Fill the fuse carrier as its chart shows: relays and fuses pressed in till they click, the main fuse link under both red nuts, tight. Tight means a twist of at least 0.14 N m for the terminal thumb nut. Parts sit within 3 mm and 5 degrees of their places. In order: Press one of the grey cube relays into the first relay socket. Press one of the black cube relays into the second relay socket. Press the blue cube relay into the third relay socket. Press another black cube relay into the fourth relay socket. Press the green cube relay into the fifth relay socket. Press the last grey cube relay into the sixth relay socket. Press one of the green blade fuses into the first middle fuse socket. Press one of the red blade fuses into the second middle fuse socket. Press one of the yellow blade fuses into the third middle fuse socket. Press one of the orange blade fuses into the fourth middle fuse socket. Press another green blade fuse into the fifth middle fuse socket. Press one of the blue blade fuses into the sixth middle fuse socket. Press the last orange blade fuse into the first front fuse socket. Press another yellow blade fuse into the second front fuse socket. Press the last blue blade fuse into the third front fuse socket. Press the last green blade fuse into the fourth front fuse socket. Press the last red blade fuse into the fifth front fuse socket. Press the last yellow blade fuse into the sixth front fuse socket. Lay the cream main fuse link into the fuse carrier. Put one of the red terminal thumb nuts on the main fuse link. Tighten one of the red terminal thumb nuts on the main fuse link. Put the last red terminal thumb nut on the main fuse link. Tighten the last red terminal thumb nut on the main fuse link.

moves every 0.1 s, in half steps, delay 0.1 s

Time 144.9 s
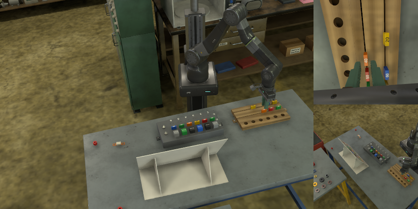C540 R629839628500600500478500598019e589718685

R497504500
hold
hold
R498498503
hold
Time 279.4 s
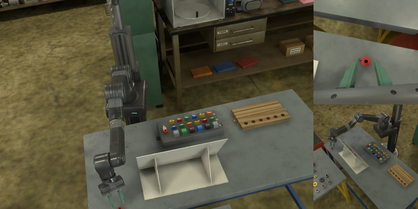C540 R427846481518593467412500452035e427762589

R505522493
R503518495
hold
hold
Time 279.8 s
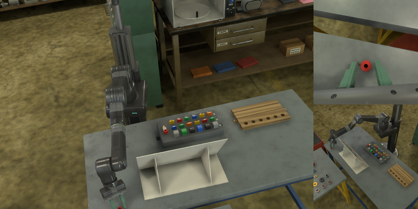C540 R428851479518593467412500452035e427767587

R500498503
hold
R500500503501500498464
hold
R499498502500500500500
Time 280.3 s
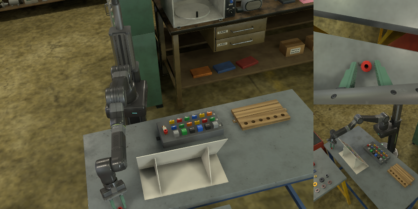C540 R428851479518593467412500452035e427767587

hold
hold
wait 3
R499480502
R499460502500498500500
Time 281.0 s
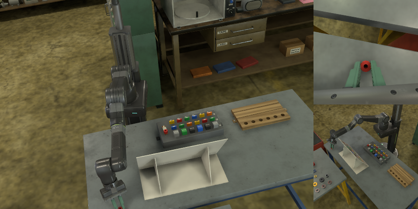C540 R428851479518593467412500452020e427767587

R500434503500492500500
R501420508500486500500
R505410528500482500500
R507418553500482500500
